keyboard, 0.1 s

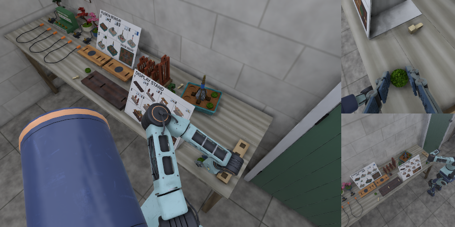R 154 987 380, -30 87 40, 79 -1 61, 40. Base. Camera 1026, -1 82 57, 100 1 0

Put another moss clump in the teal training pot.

> d2 r13 w12 e1 x10
